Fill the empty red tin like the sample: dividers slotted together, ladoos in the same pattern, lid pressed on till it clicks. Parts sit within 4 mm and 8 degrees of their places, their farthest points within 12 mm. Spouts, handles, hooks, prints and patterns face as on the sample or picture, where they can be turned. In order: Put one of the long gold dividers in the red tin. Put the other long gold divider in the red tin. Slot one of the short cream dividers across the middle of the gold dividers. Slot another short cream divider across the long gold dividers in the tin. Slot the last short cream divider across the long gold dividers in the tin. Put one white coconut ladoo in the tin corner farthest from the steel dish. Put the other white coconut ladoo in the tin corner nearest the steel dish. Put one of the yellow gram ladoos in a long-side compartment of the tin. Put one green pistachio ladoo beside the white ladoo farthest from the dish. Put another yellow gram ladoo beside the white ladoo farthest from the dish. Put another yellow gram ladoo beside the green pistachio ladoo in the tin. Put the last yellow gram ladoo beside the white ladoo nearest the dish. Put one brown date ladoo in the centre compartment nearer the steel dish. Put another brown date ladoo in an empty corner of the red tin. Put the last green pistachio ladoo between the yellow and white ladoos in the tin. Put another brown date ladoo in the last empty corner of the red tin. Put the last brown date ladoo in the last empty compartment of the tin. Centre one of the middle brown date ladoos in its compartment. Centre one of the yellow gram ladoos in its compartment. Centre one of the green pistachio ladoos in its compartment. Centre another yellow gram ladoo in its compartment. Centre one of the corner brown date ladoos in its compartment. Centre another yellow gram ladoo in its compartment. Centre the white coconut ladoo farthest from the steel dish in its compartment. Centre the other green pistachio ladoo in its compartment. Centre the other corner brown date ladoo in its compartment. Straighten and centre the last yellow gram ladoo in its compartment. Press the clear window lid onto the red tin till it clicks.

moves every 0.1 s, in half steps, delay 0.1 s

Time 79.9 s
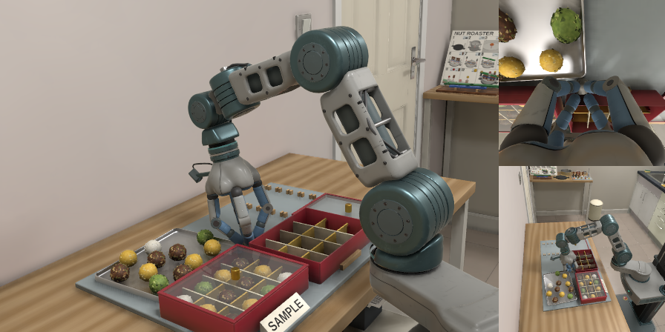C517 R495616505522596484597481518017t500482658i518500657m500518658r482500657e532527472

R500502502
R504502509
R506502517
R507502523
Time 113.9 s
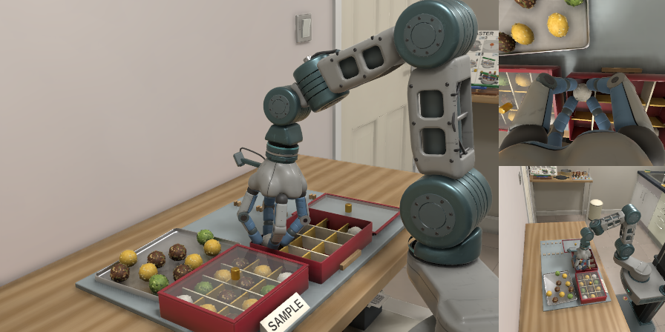C517 R506613495485599498598516515032t500475657i525500657m500526657r476500657e570517459

R449458499502492498500t500499500m500499500
R416476498503488497500i501500500
R395494498505486497500t500499500m500500501r499500500
R387502498506484499500r499500501
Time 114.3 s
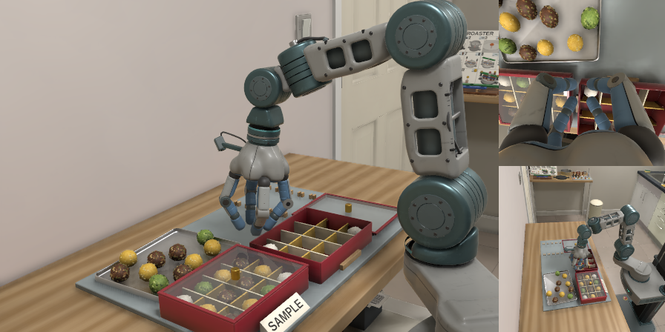C517 R496605495486599498597514521032t500475657i526500657m500526657r475500657e564518461

R385502498506482499500t500499500
R387500498504482499500
R387502498504484499500
R387502498506484499500
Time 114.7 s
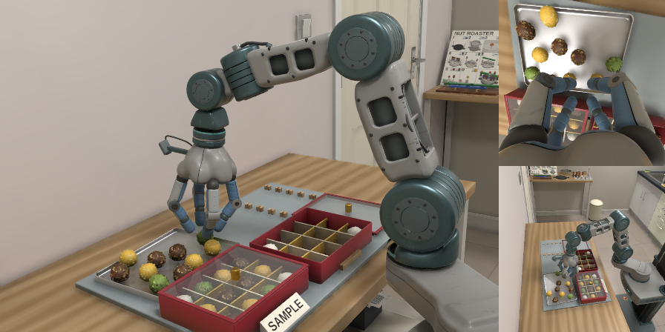C517 R472605495488599500594512533034t500474657i526500657m500526658r474500657e543522465

R387502496506484499500
R393502497506484499500
R405502498506486499500
R430500499504490501500
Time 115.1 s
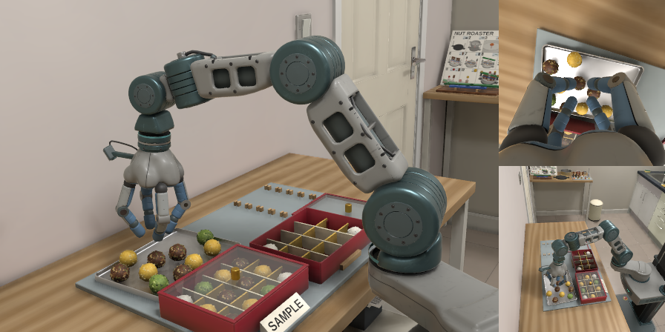C517 R448605494490599501589508544034t500473657i526500657m500526658r474500658e521531466

R453500500502494502500
R476500501502496502500
R487500499
hold
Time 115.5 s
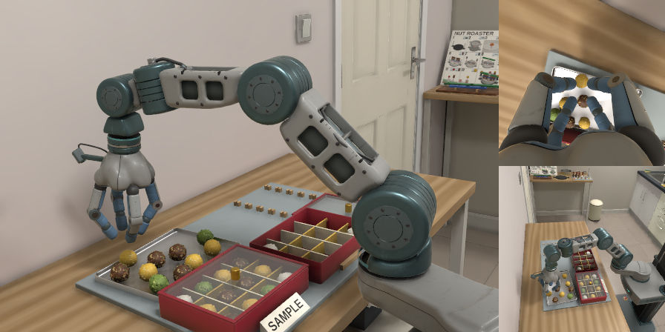C517 R437606494490599503587507549034t500473657i526500657m500526658r474500658e510537465

R500498500500500500500
hold
hold
R500514500t500498500i502500500m500502500r498500500
R500528502
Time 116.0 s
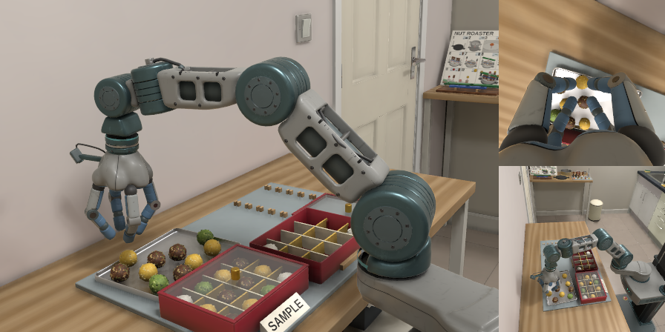C517 R436605494490599503586507550034t500473657i526500657m500526658r474500658e510537465

R502536502
R502534500e502510508
R500532500
R500530502
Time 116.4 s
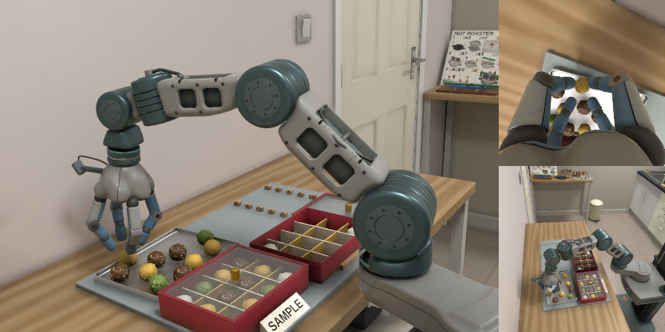C517 R436612494490599503586507550037t500471657i528500657m500528658r472500658e510538466

R500530500
R502526498
R500514500
hold
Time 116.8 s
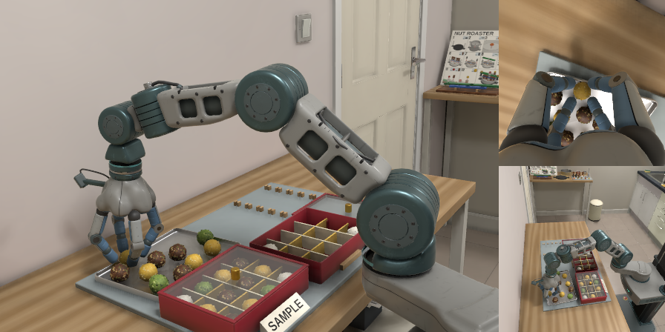C517 R437618494490599503586507550038t500471657i528500657m500528658r472500658e509540467

hold
Rt500504501i496500501m500494500r505500500
hold
Rt500505500i495500500m500494500r505500500
Rt500506500i494500500r505500500
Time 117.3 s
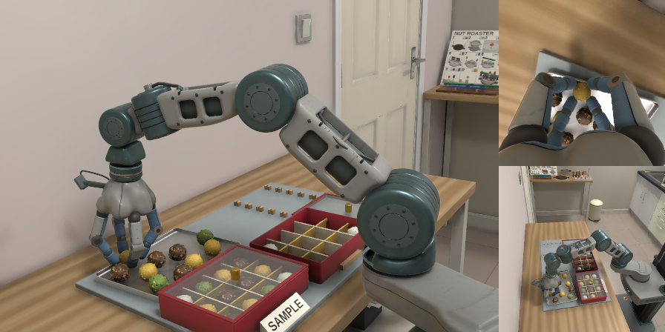C517 R436619494490599503586507550032t500474658i526500658m500525658r475500658e509540467

Rt500502499i498500499m500497499r502500499
Rt500505498i493500497m500492497r507500497
Rt500507496i489500495m500488494r511500495
hold
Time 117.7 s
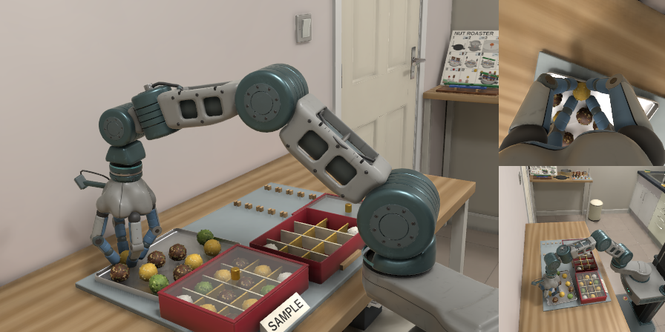C517 R436619494490599503586507550028t500476658i524500658m500523658r476500658e509540467

Rm500489495
Rm500490496
R500496500
R500480500
R500460500
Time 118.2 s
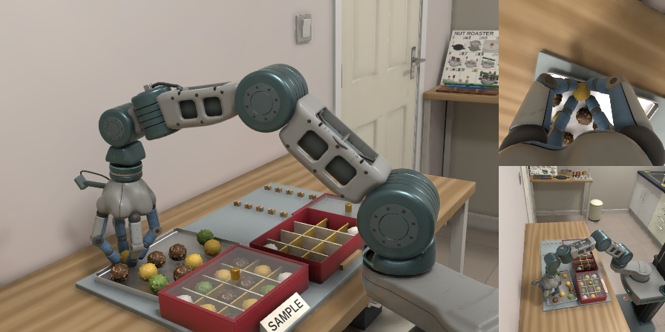C517 R437619494490599503586507550027t500476657i523500658m500523658r477500658e509540467

R502446500
R506442501
R528450508500504500500
R556460514500508500500
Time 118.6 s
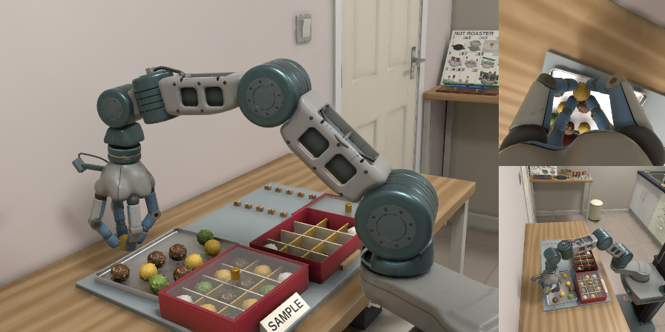C517 R437609494490599503586507550027t500476657i523500658m500523658r477500658e510537466

R583476523500510500500
R598492526500512498500
R602500527498512498500
R602500527498512498500
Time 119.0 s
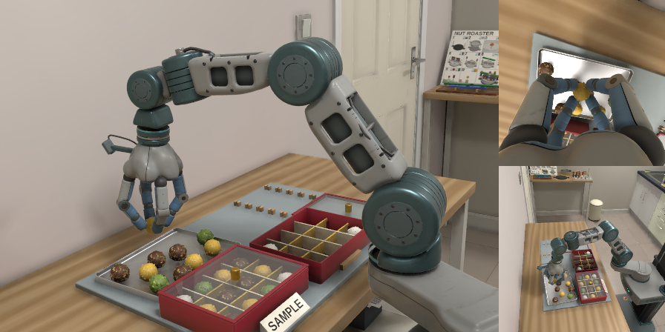C517 R453603499490599504590507543027t500476657i523500658m500523658r477500658e524529466

R604498526500512500500
R604498526500514500500e584478502
R604500524500514498500
R602500527500512498500
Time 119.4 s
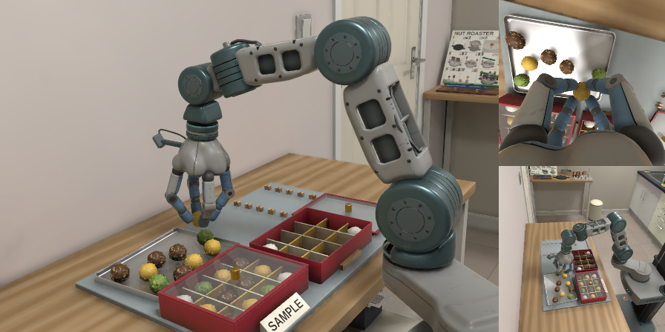C517 R475603504490599505593508535027t500476657i523500658m500523658r477500658e543522466

R602500527500512498500
R602500527500514498500
R602500527500514500500
R602500527500512500500
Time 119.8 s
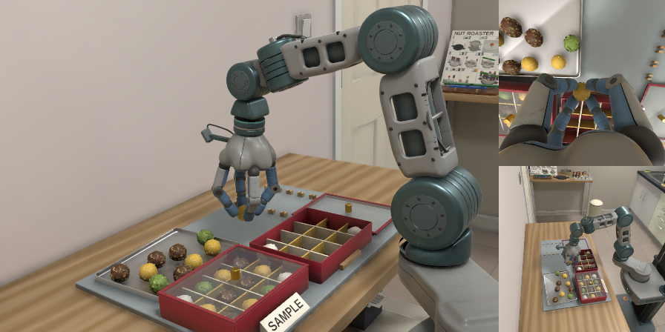C517 R497603510491599506596507525027t500476657i523500658m500523658r477500658e559519465

R598506526498512498500
R587516522498510498500
R556532514500508498500
R526542507
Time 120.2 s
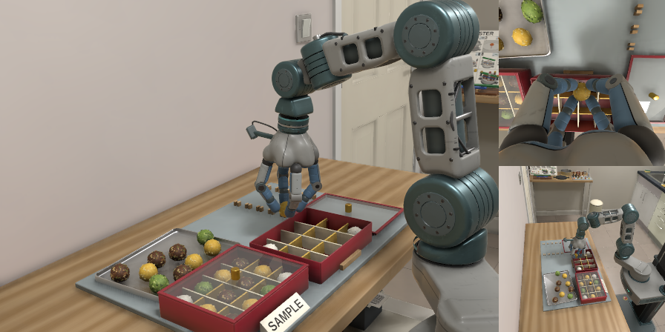C517 R518605515491599506598508517027t500476657i523500658m500523658r477500658e571518462

R504544501
R500538500500500500500
R500522500t500505498i490501495m500489495r510501495
hold
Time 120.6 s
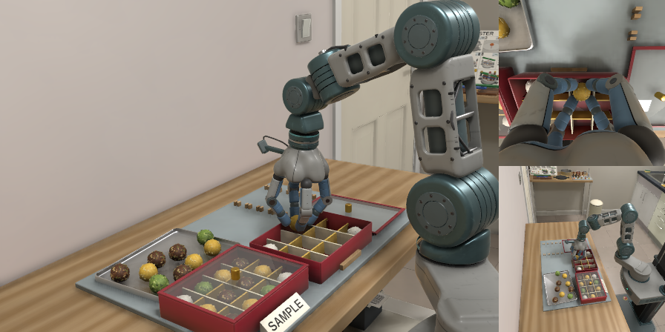C517 R521614516492599506599507515027t500476657i523500658m500523658r477500658e571518464

hold
Rt500504499i493501497m500492497r507501497
Rt500501500i498500499m500497499r502500499
Rt500499500i501500500m500501500r499500500
Rt500498500i502500500m500502500r498500500
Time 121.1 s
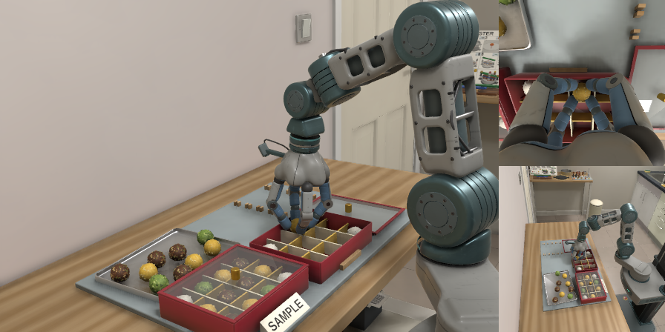C517 R521615516492599506599507516027t500476657i524500657m500523658r476500657e571518464

Rt500498500m500502500
hold
R498498500t500498500
R498482500i502500500m500502500e510500500
R492462500500498500500t500498500r499500500
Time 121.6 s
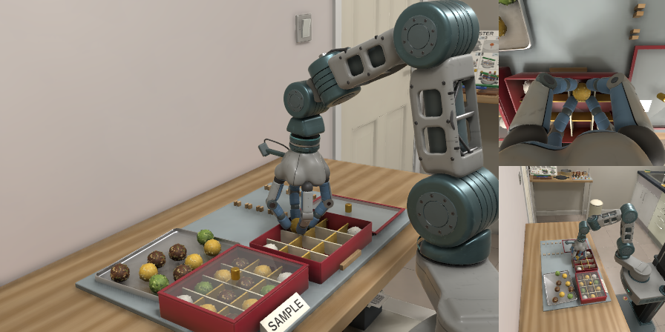C517 R521614516492599506599507516030t500475657i525500657m500524658r475500657e571518464

R467456499501486496500m500502500
R436462500500474490500m500501500
R405480498499462486500
R389494500497454486500
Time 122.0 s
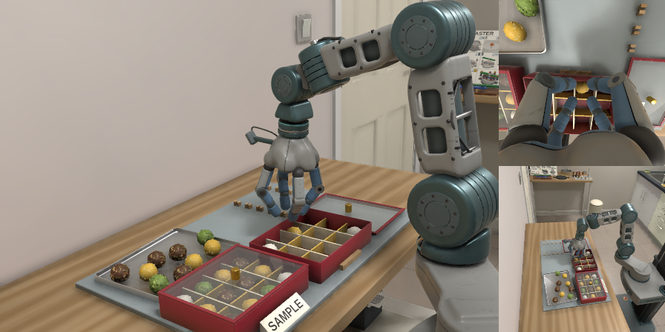C517 R514606516494600506597504525034t500473657i526500657m500526658r474500657e568518465

R381500497497450486500
R381502497497450484500
R385502498497452486500
R395502498495456489500
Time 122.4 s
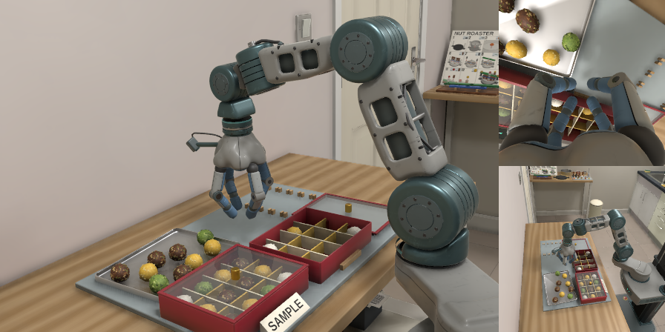C517 R490605515504600502582496557034t500473657i526500657m500526658r474500657e544524472

R424500498496468493500
R451500499499480494500
R475500499500488498500
R485500499
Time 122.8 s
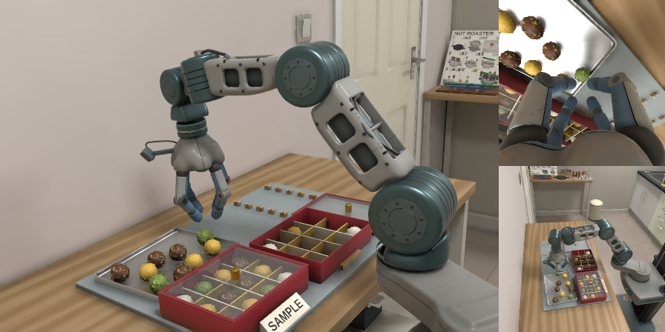C517 R473605515510599501565493576034t500473657i526500657m500526658r474500657e524533473

hold
hold
hold
R502514502
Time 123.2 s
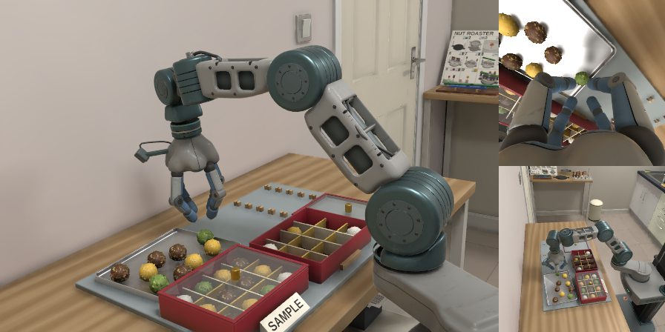C517 R472606515510599501563493577034t500473657i526500657m500526658r474500657e522534473

R502528502
R500534500
R500534500
R500534500
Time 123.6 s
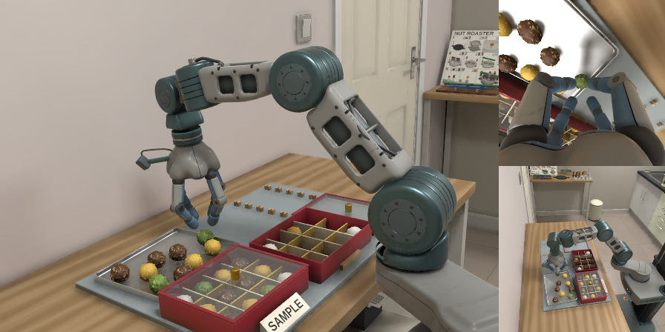C517 R472610515510599501563493577034t500473657i526500657m500526658r474500657e523534474

R500532500
R500528500500498500500
R500524500
R500514500500500500500
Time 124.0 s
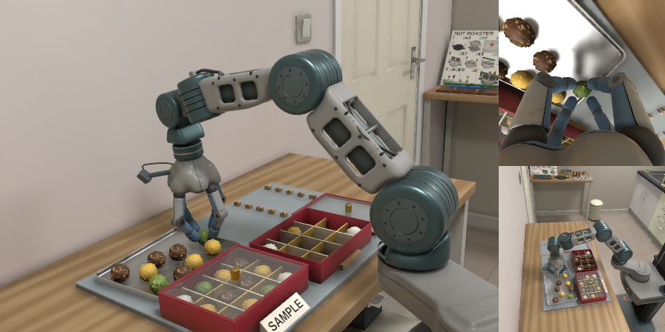C517 R472617515510599501563493578034t500473657i526500657m500526658r474500657e523536475

hold
R500500500
hold
Rt500504501i496500501m500494500r504500501
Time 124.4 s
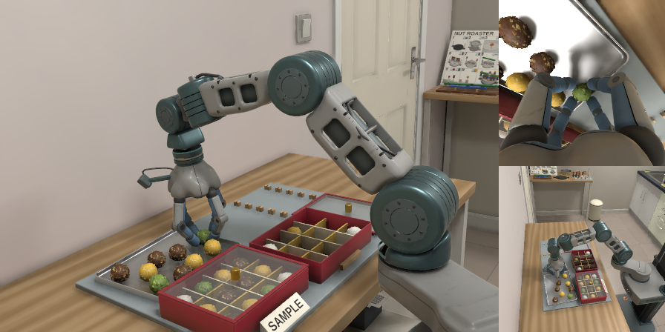C517 R472619515510599501563493578034t500473657i526500657m500526658r474500657e523536476

hold
Rt500504500i495500500m500494500r505500500
Rt500502499i496500498m500495498r504500498
Rt500505497i492500495m500491495r508500495
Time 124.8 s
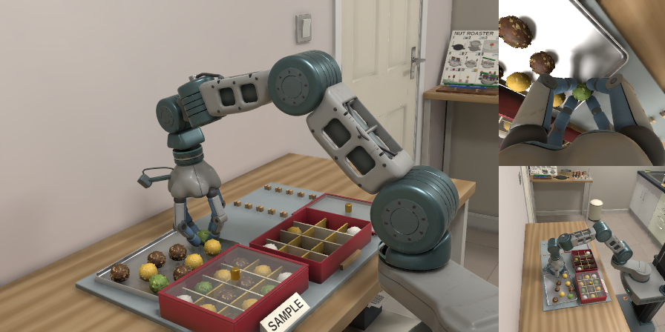C517 R472619515510599501563493578029t500475658i524500658m500524659r476500658e523536476

Rt500506497i490500495m500490495r510500495
Ri491500496r509500496
hold
R500496500t500505498
R500480500
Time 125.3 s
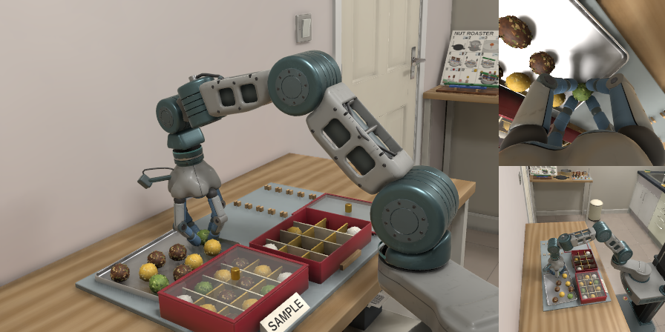C517 R472619515510599501563493578028t500476657i524500657m500523658r477500657e523536476

R500462500
R502448500
R504444499500502500500
R523448495500508500500
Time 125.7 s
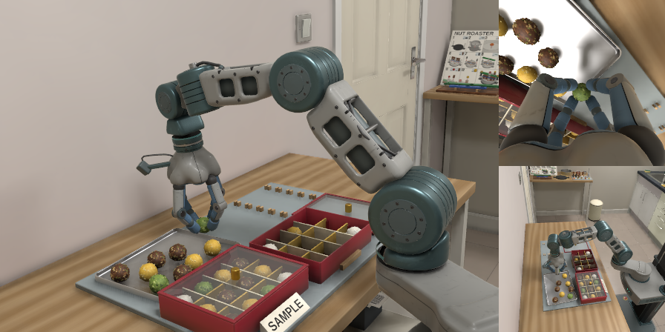C517 R472610515510599501563493578028t500476657i524500657m500523658r477500657e523534474

R547458492500514500500e545474492
R575476486500522500500e574468494
R592492482500528500500
R600498480500530500500
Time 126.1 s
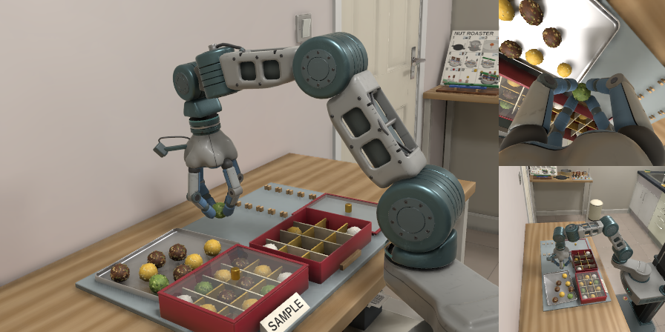C517 R484603513510600500572493569028t500476657i524500657m500523658r477500657e533529472

R602498480498530500500
R602500482498530500500
R601500482498532498500
R600500480498532498500
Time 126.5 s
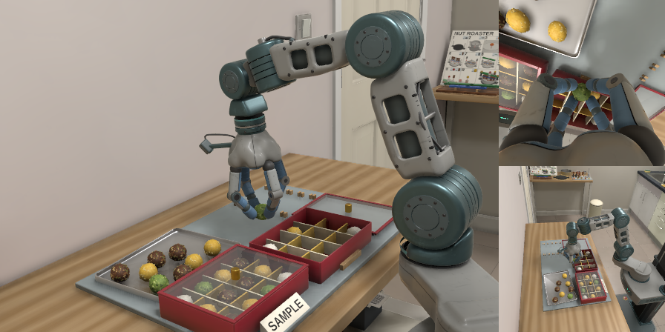C517 R505603509509600498586493551028t500476657i524500657m500523658r477500657e553521468

R600500480500530498500
R600498480500530500500e582488472
R598500481498530498500
R593508484498528498500
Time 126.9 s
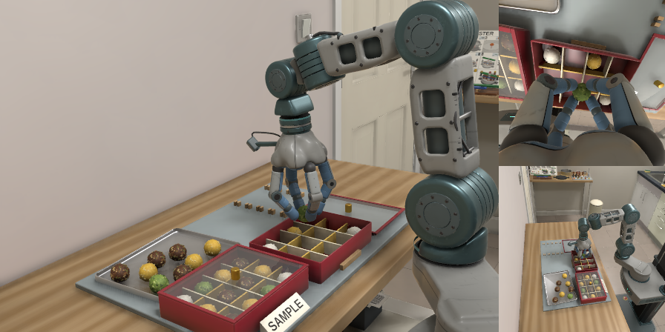C517 R527603504508600496595493530028t500476657i524500657m500523658r477500657e570518461

R579518485500524498500
R551532491500516498500
R522542497
R504544499
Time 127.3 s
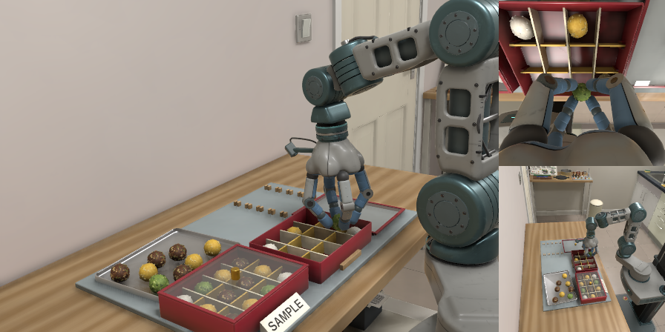C517 R541608501508599494598493516028t500476657i524500657m500523658r477500657e581517456

R500536500500500500500
R500520500
hold
hold
